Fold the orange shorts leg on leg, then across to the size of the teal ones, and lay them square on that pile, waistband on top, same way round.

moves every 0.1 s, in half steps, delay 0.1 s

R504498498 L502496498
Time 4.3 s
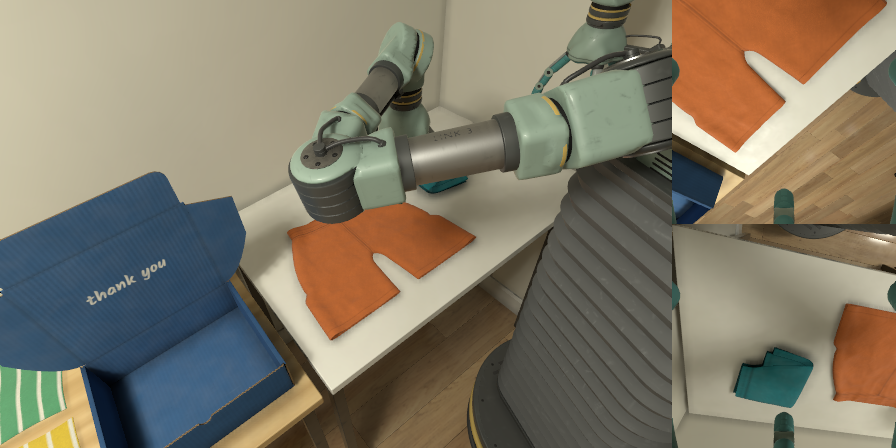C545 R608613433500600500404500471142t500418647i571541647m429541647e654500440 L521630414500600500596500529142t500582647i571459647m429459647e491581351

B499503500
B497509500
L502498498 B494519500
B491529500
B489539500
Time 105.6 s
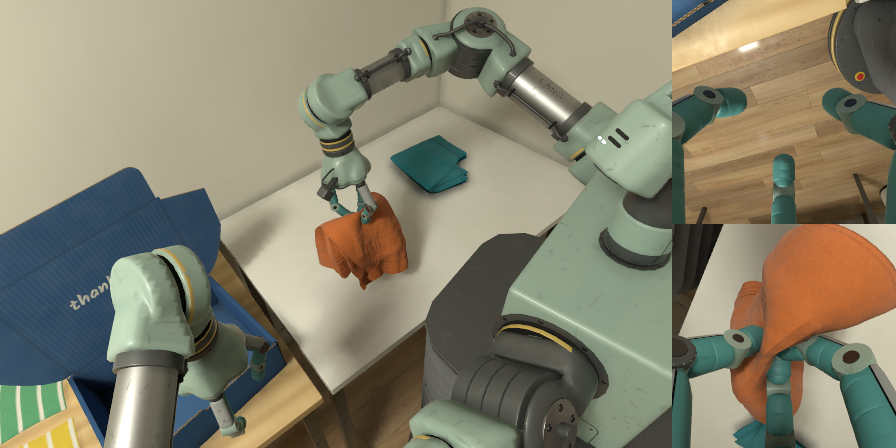C545 R496642398515598486438520576005t500478643i504498643m495498643e553577431 L451633306501600500569500573060t500538647i533481647m467481647e462594240

R517488526500490500500
R517492526500490500500i468486470
R517492526500492500500
R517494526500492500500
R515494525500494500500
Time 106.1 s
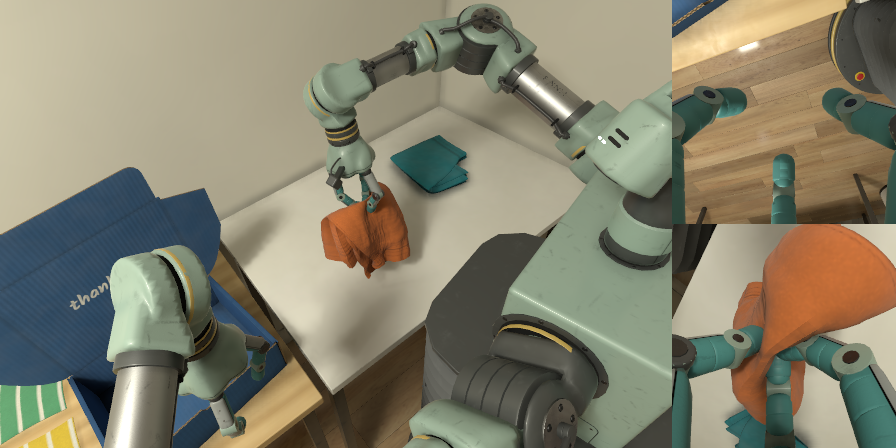C545 R499640403515598487433520572005t500478643i504498643m495498643e557577433 L451633306501600500569500573060t500538647i533481647m467481647e462594240

R512496523500494500500
R510498515
hold
hold
hold
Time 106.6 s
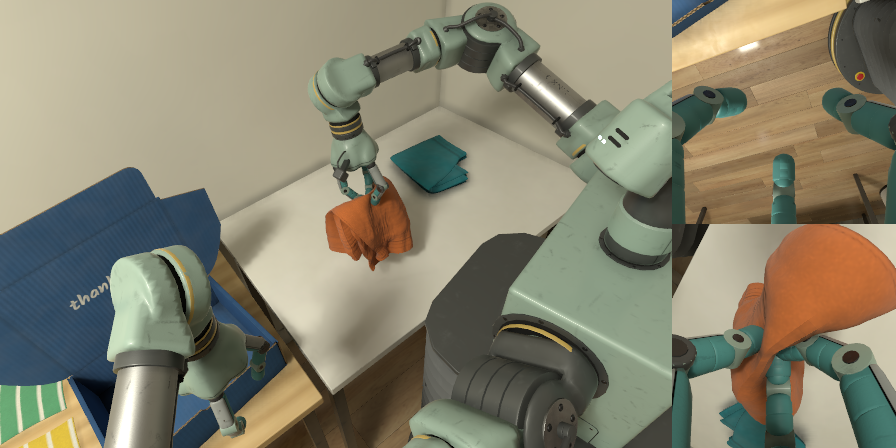C545 R501640407516598487431520569005t500478643i504498643m495498643e559577435 L451633306501600500569500573060t500538647i533481647m467481647e462594240

R504496500
hold
hold
hold
hold
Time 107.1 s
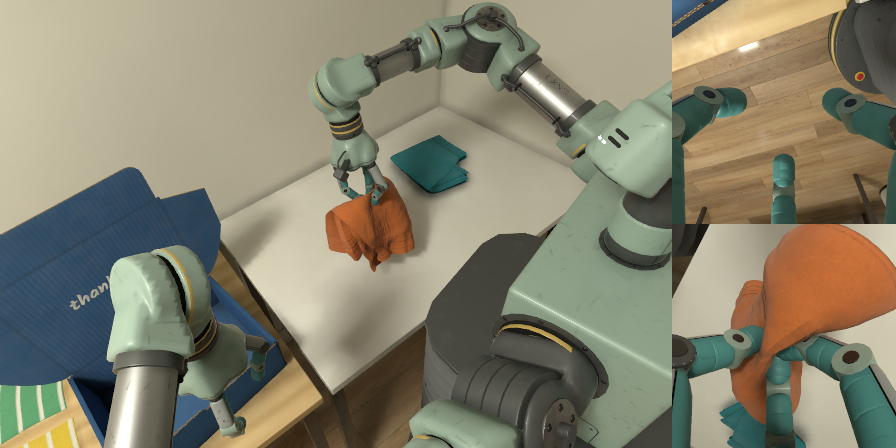C545 R501640407516598487431520569005t500478643i504498643m495498643e559577435 L451633306501600500569500573060t500538647i533481647m467481647e462594240

hold
hold
hold
hold
hold
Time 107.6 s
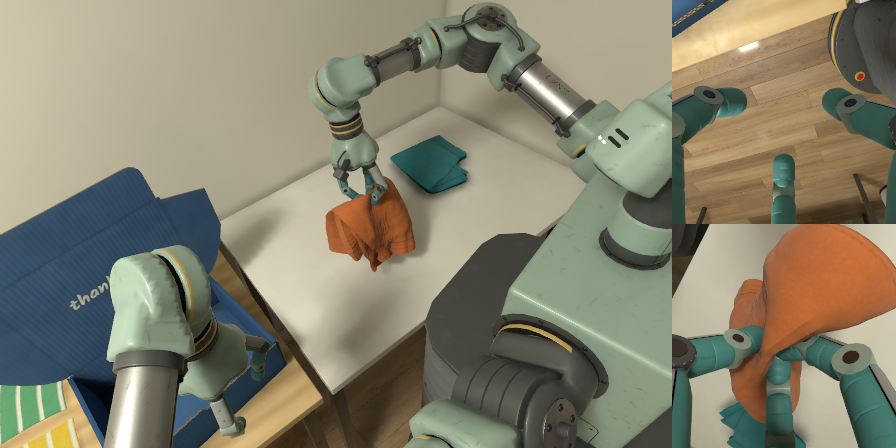C545 R501640407516598487431520569005t500478643i504498643m495498643e559577435 L451633306501600500569500573060t500538647i533481647m467481647e462594240

hold
hold
hold
hold
hold
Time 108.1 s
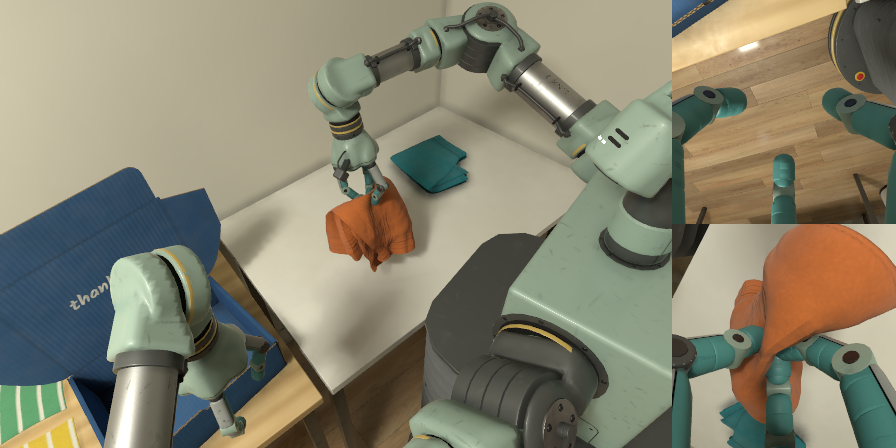C545 R501640407516598487431520569005t500478643i504498643m495498643e559577435 L451633306501600500569500573060t500538647i533481647m467481647e462594240

hold
hold
hold
hold
hold
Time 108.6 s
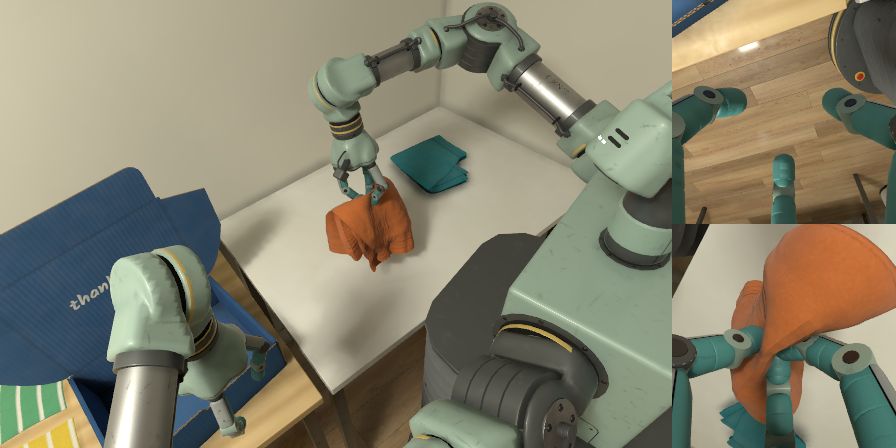C545 R501640407516598487431520569005t500478643i504498643m495498643e559577435 L451633306501600500569500573060t500538647i533481647m467481647e462594240

hold
hold
hold
hold
hold
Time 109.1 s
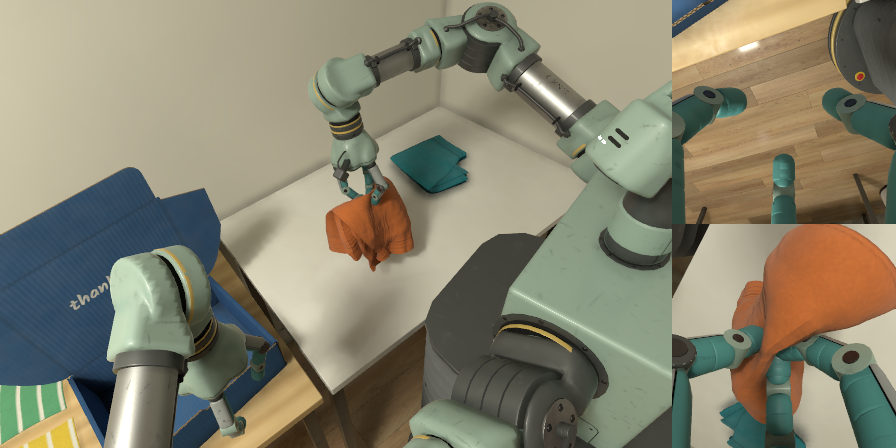C545 R501640407516598487431520569005t500478643i504498643m495498643e559577435 L451633306501600500569500573060t500538647i533481647m467481647e462594240

hold
hold
hold
hold
hold
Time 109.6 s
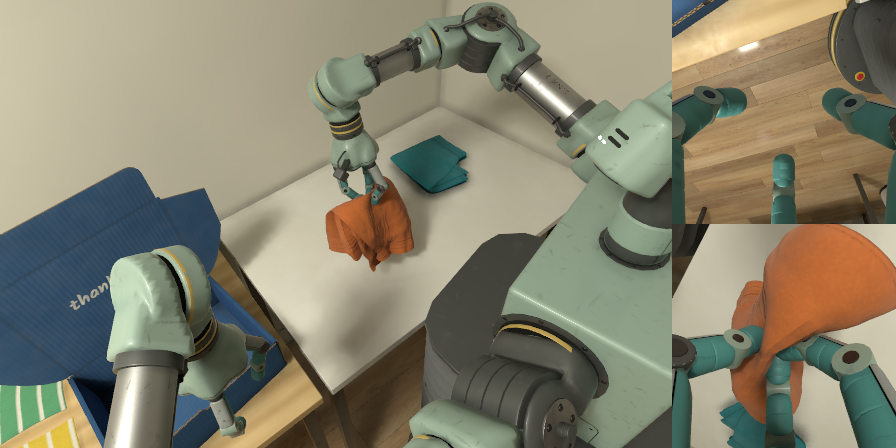C545 R501640407516598487431520569005t500478643i504498643m495498643e559577435 L451633306501600500569500573060t500538647i533481647m467481647e462594240

hold
hold
hold
hold
hold
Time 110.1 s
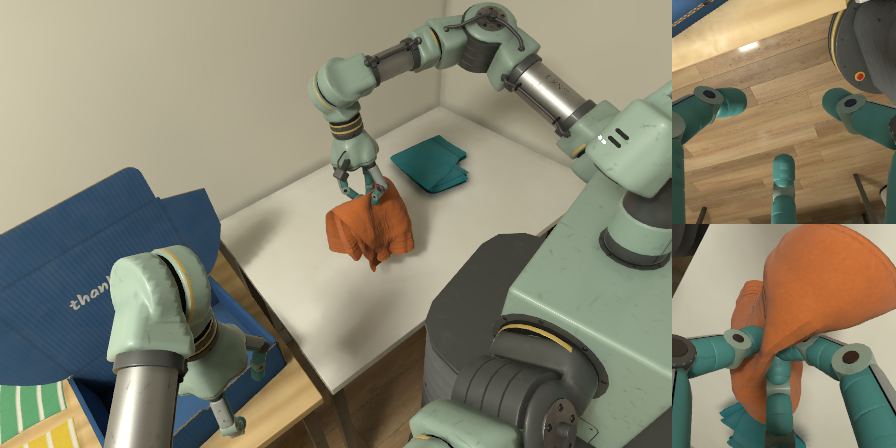C545 R501640407516598487431520569005t500478643i504498643m495498643e559577435 L451633306501600500569500573060t500538647i533481647m467481647e462594240

hold
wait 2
R507496509500496502500
R512496517500494502500
R519496526500490504500
R521496528500490502500
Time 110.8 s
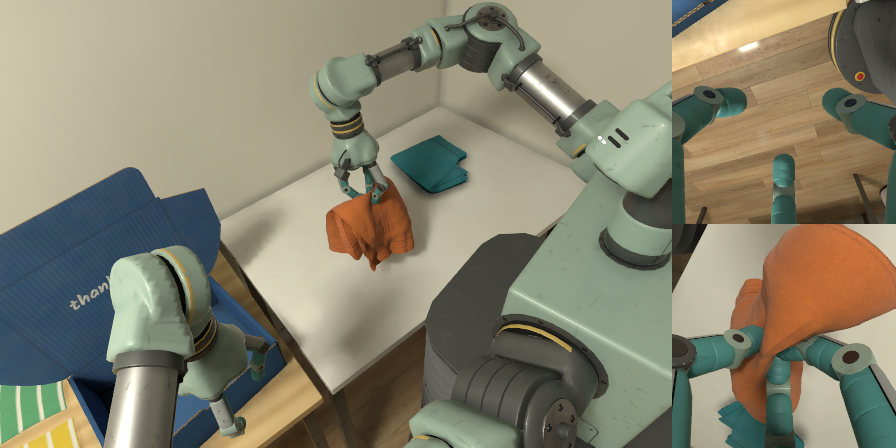C545 R501640408516598488430520568005t500478643i504498643m495498643e560577436 L451633306501600500569500573060t500538647i533481647m467481647e462594240

R521496530500488502500
R521496532500488502500
R524496534500486504500
R526496537500486504500
R526496539502486504500
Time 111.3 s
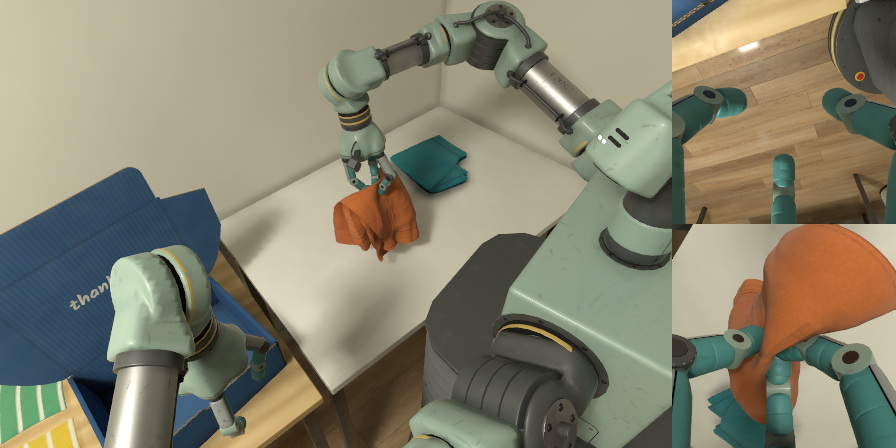C545 R505640415515598489424518562005t500478643i504498643m495498643e565578440 L451633306501600500569500573060t500538647i533481647m467481647e462594240

R528496541502486502500
R528496541502484502500
R528496541500484504500t500524487
R531496543500484504500
R531496545500484504500
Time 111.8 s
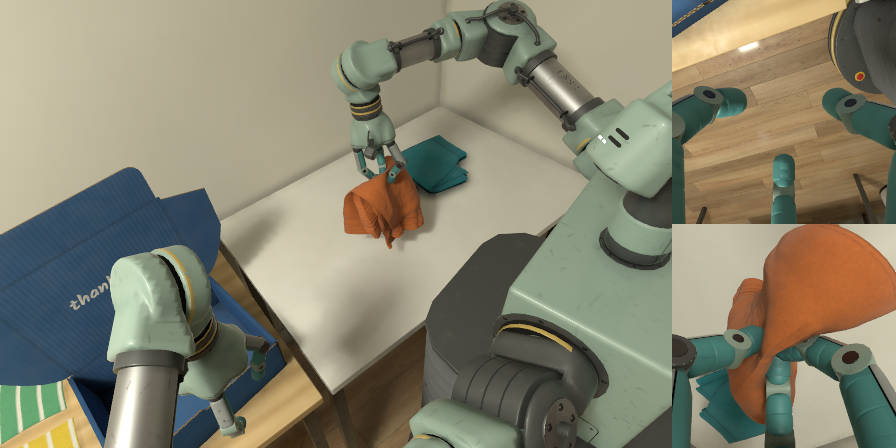C545 R510640423513599492417516554005t500478643i504498643m494498643e571580444 L451633306501600500569500573060t500538647i533481647m467481647e462594239

R533496545500482504500i468485470m534486469
R533496545502482504500
R533496547502482504500
R533496549502482504500
R535496549500480504500i468485469
